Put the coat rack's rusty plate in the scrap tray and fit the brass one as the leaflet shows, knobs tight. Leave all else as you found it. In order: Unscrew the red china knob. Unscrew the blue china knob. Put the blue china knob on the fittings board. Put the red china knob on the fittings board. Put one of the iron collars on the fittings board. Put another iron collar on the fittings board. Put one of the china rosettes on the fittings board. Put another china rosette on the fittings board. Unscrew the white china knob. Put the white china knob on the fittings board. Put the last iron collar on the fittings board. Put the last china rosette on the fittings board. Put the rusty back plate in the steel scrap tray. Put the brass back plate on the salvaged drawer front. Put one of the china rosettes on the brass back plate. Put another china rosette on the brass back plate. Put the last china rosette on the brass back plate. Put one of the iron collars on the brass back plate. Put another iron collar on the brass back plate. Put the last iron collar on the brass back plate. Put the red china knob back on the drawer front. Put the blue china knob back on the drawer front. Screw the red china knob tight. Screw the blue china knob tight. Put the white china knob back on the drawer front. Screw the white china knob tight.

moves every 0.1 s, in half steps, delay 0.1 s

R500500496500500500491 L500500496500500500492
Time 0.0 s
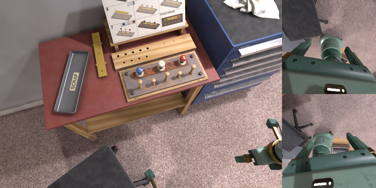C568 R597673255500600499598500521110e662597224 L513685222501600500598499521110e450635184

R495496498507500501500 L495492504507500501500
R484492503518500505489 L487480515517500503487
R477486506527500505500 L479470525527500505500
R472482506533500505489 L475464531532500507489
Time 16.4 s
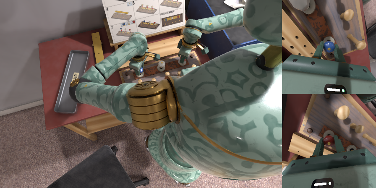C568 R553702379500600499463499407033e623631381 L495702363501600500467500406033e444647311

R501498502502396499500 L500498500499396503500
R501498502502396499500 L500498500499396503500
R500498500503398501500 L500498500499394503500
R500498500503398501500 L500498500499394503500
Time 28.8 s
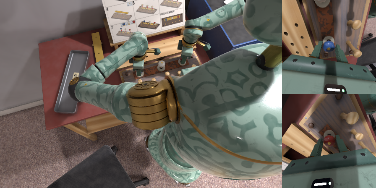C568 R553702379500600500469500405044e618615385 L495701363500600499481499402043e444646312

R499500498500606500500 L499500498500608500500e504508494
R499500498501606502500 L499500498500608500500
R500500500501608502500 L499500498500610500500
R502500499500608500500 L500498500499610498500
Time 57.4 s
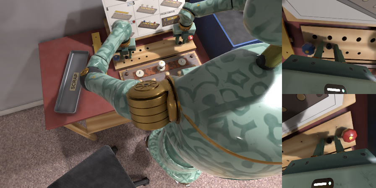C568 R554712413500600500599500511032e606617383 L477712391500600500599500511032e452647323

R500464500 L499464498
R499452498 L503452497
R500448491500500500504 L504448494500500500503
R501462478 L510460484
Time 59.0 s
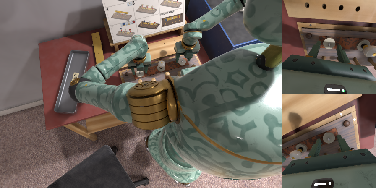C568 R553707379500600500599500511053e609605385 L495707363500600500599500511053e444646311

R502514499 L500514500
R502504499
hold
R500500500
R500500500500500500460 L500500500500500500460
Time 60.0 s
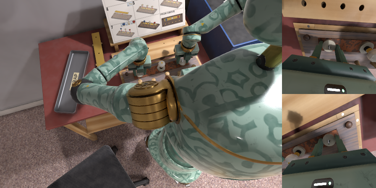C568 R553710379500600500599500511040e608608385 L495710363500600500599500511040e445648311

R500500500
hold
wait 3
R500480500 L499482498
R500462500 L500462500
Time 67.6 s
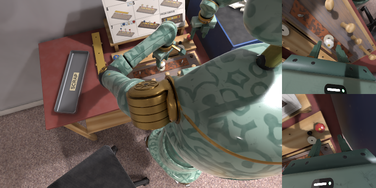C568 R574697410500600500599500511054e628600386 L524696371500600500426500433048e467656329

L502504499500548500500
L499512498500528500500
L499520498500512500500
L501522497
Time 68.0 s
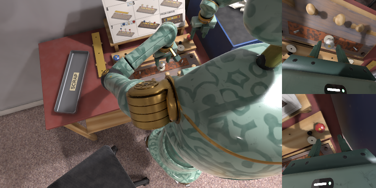C568 R574697410500600500599500511054e628600386 L524698371500600500406500466048e469658327

L502520499e511518486
L500512500
L499504498500500500460
L500500500500500500460
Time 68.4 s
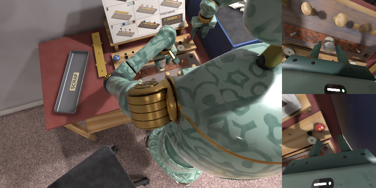C568 R574697410500600500599500511054e628600386 L524702371500600499406500467048e471661325

L500498500500500500466
hold
hold
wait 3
L500498500500458500500
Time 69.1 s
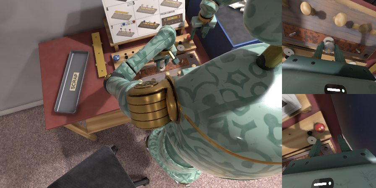C568 R574697410500600500599500511054e628600386 L524702371500600499406500467033e471661325

L500498500502416499500
L500498500503400501500e496496502
L500498500501400502500
L500498500501400502500
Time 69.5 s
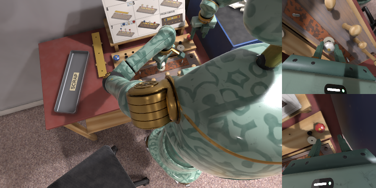C568 R574697410500600500599500511054e628600386 L524702371500600499440500420033e470660325

L500498500501400502500e498498501
L499498498501400502500
L499498498501400502500
L499498498501400502500e497494503
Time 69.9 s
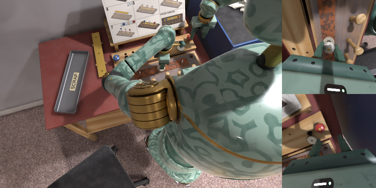C568 R574697410500600500599500511054e628600386 L524702371501600500510499400033e469660326

L499498498501400502500
L499498498502400504500
L499498498500400504500e498496505
L498498496501400502500
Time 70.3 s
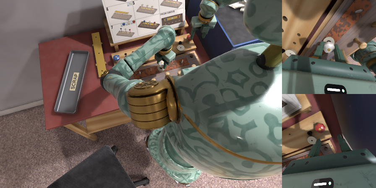C568 R574697410500600500599500511054e628600386 L524702372501600500575499434033e468658326

L500498496501402502500
L501498497501400502500e498494505
L501498497501400502500
L501498497499400503500
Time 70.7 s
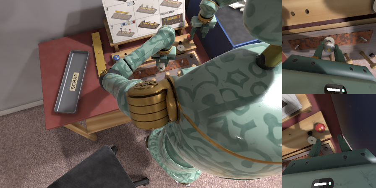C568 R574697410500600500599500511054e628600386 L524702372501600500600499503033e467658327

L501498497499400503500e500496504
L501498497499400503500
L501498497499406503500
L503498497499442503500
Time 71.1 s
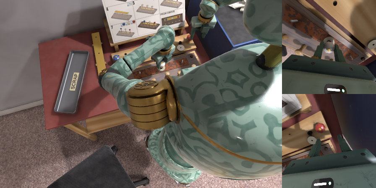C568 R574697410500600500599500511054e628600386 L524702372501600501578499563033e466657327

L503498497499480503500
hold
hold
L502498499500500500500
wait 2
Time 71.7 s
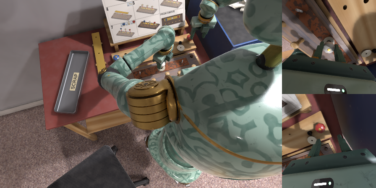C568 R574697410500600500599500511054e628600386 L524702371501600501558499581033e466656327

hold
L502498499498506501510
L503498497499516503500
L503498497499550503500
L502500499498586501500
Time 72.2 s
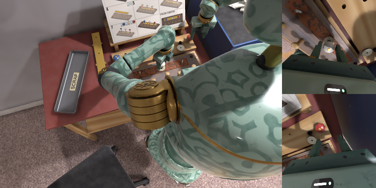C568 R574697410500600500599500511054e628600386 L524702371500600501563499578043e466656328

L500500500497602499500e505506496
L499500498499606498500
L499500498500606500500
L500498500500606500500e504506498
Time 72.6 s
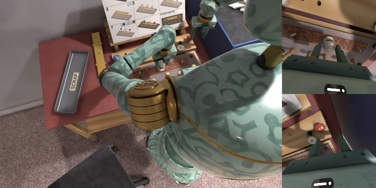C568 R574697410500600500599500511054e628600386 L524702371501600500598499519043e467657327

L500498500500606500500
L499500498500606500500
R500498500 L499500498500606500500e505506496
L499500498498604501500
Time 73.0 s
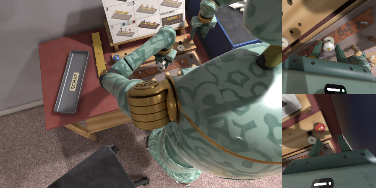C568 R574697410500600500599500511054e628600386 L524702371500600500582500443043e467657327

L502500499500606500500
L501498502500606500500e505506497
L500498500500606500500
L501500497499606498500
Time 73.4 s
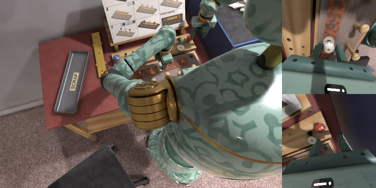C568 R574697410500600500599500511054e628600386 L524702371500600500517500402043e468659326

L501500497500606500500e506506495
L500500500500606500500
L500498500500606500500e507508497
L500498500500606500500
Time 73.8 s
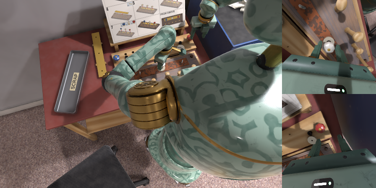C568 R574697410500600500599500511054e628600386 L524702371500600500442500419043e469660326

L499500498500606500500
L499500498499606498500e505506496
L499500498499606498500
L500498500500606500500
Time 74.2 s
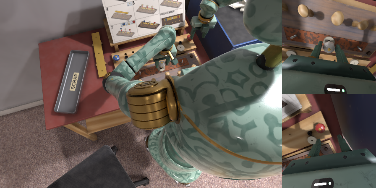C568 R574697410500600500599500511054e628600386 L524702371500600500401500484043e470661325

L500498500500606500500e507506497
L502500499500606500500
L502500499499606498500
L500498500499606498500e506506495
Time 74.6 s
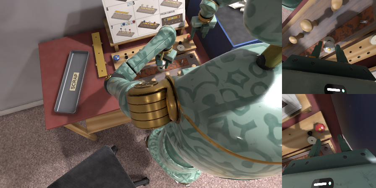C568 R574697410500600500599500511054e628600386 L524702371500600500420500559043e471662324

L500498500500606500500
L501500497500598500500
L499500498500562500500
hold
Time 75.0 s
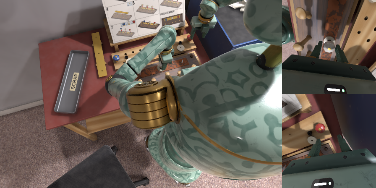C568 R574697410500600500599500511054e628600386 L524702371500600500484500599043e472663324

hold
L502500499500500500460
L502500499500500500460
L500498500500498500460
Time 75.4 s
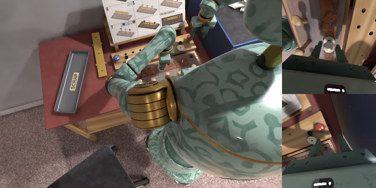C568 R574697410500600500599500511054e628600386 L524702371500600500494500600042e472663323

L499498498500498500490
L499498498500492500490
L499498498500454500490e502502499
L499498498500414500500
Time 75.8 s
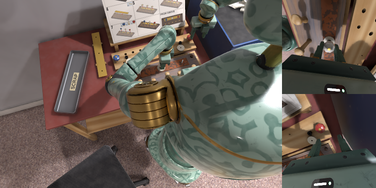C568 R574697410500600500599500511054e628600386 L524702371500600500492500600033e472663323

L499498498500394500500
L499498498500390500500e495494504
L501498497501390502500
L501498497501390502500
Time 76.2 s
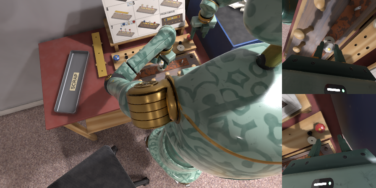C568 R574697410500600500599500511054e628600386 L524702371500600500428500569033e471662324

L501498497501390502500e497496503
L501498497501390502500
L501498497501390502500
L501498497501390502500e498494505
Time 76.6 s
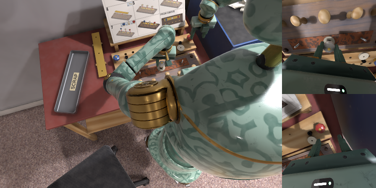C568 R574697410500600500599500511054e628600386 L524702371501600500400501505033e470661325

L501498497499390503500
L503498497500390504500
L503498497500390504500e499494507
L503498497499390503500
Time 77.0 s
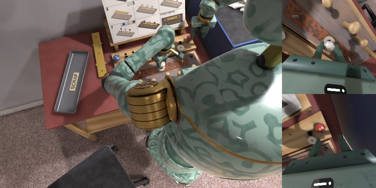C568 R574697410500600500599500511054e628600386 L524702371501600500436501423033e469660325

L504498498499390503500
L504498498498390501500e499494507
L504498498498390501500
L504498498498390501500
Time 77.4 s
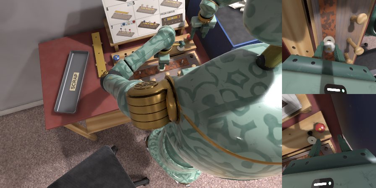C568 R574697410500600500599500511054e628600386 L524702371500600501503501400033e468659326

L502498499500390500500e500494504
L503498501500390500500
L503498501500390500500
L503498501500390500500e499496507
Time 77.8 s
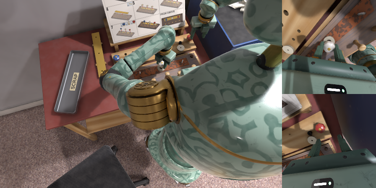C568 R574697410500600500599500511054e628600386 L524702371500600500581500442033e467657327

L503498501500390500500
L501498502501390502500e500496504
L501498502501390502500
L501498502501390502500
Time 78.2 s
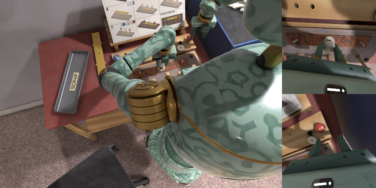C568 R574697410500600500599500511054e628600386 L524702371501600500598499520033e467656328

L500498500501390502500e498494505
L498498501501396502500
L498498501501436502500
L498498501499476503500
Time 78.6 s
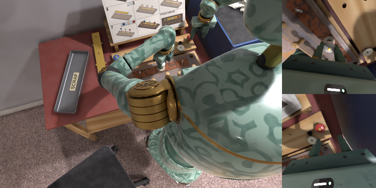C568 R574697410500600500599500511054e628600386 L524702371501600500553499585033e466655328

hold
hold
L498498501499504503510
L498498501499516503500
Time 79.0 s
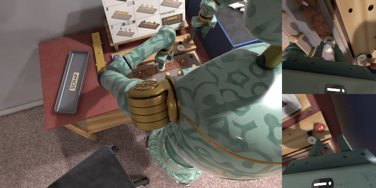C568 R574697410500600500599500511054e628600386 L524702371501600500544499590033e466655328

L498498501499552503500
L501500497500590500500e505508496
L501500497500606500500
L499500498498610501500e505508496
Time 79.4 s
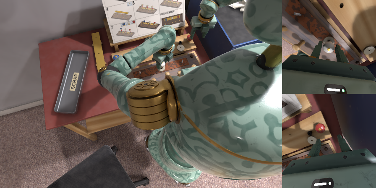C568 R574697410500600500599500511054e628600386 L524702371500600501573500568043e466655328

L500500500498610501500
L502500499499610498500
L500498500500608500500e505506496
L499498498500608500500
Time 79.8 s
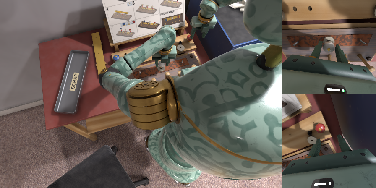C568 R574697410500600500599500511054e628600386 L524702371500600500600500493043e467656328

L499500498500610500500
L500500500500610500500e505506496
L500500500498610501500
L501500497498610501500
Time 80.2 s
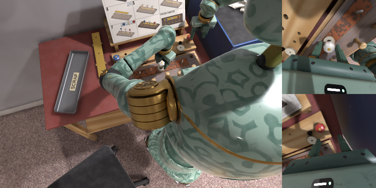C568 R574697410500600500599500511054e628600386 L524702371500600500563500422043e468658327

L502498499499610498500e505508496
L500498500499608498500
L500500500500608500500
L500500500500610500500e506508495
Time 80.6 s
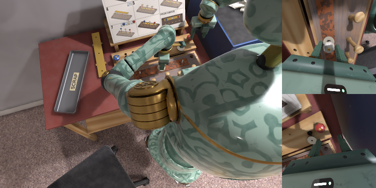C568 R574697410500600500599500511054e628600386 L524702371501600499486499401043e469659326

L501498497500610500500
L501498497499610498500
L500500500500610500500e505506496
L498500501500608500500
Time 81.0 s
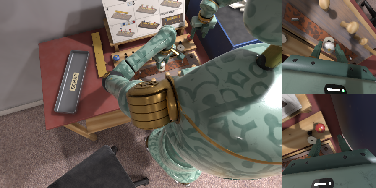C568 R574697410500600500599500511054e628600386 L524702371500600499418500443043e469660326

L500500500499608498500e506508493
L500498500499610498500
L501498497500610500500
L501498497500610500500e506508493
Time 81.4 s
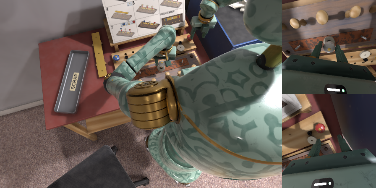C568 R574697410500600500599500511054e628600386 L524702371500600499402500521043e471661325

L500500500499608498500
L500500500499608498500
L500500500500610500500e506508495
L499500498500602500500
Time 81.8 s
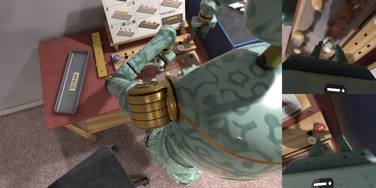C568 R574697410500600500599500511054e628600386 L524702371500600500440500580043e472662324

L501500497499564498500
L500498500500522500500
hold
L500500500500500500460
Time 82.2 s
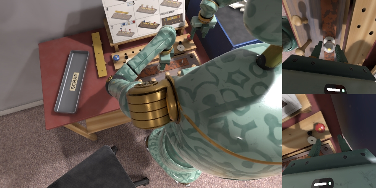C568 R574697410500600500599500511054e628600386 L524702371500600500495500600043e472663323

L500500500500500500460
L499500498500500500467
hold
L499500498500492500500
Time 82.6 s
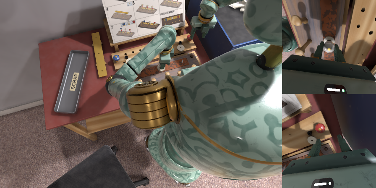C568 R574697410500600500599500511054e628600386 L524702371500600500495500600033e472663323

L499500498500454500500e500500500
L499498498500414500500
L499498498500394500500e497496503
L499500498501390502500
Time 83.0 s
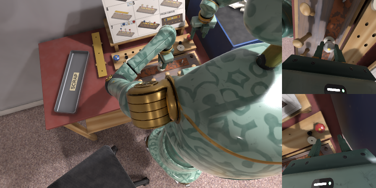C568 R574697410500600500599500511054e628600386 L524702371500600500454500589033e472663324

L501498497501388502500
L501498497501390502500e495494504
L501498497501390502500
L501498497501390502500
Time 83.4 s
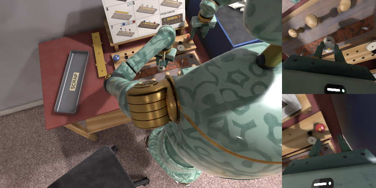C568 R574697410500600500599500511054e628600386 L524702371501600500403501526033e471662324

L501498497501390502500e498494505
L501500497502390504500
L501498497500390504500
L501498497499390503500e499494507
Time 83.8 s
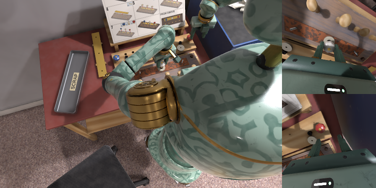C568 R574697410500600500599500511054e628600386 L524702371501600500415501447033e469660325

L501498497499390503500
L501498497499390503500
L502498499499390503500e500494509
L502500499499390503500
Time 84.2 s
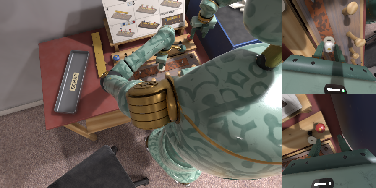C568 R574697410500600500599500511054e628600386 L524702371501600501482501402033e468659326

L502500499498392501500
L502498499498390501500e499494507
L502498499498390501500
L502498499498390501500
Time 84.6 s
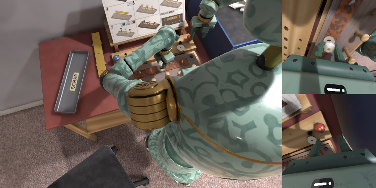C568 R574697410500600500599500511054e628600386 L524702371500600501559500420033e467658327

L502498499500390500500e500494504
L502500499500390500500
L501498502500390500500
L501498502500390500500e498494505
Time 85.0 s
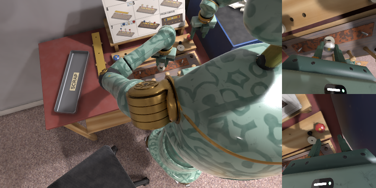C568 R574697410500600500599500511054e628600386 L524702371500600500598500479033e467657327

L500498500501390502500
L500498500501390502500
L500498500501390502500e500496504
L500500500501398502500
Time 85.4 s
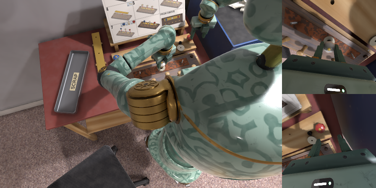C568 R574697410500600500599500511054e628600386 L524702371501600500576499565033e466655328

L500500500501436502500
L500500500501476502500
hold
hold
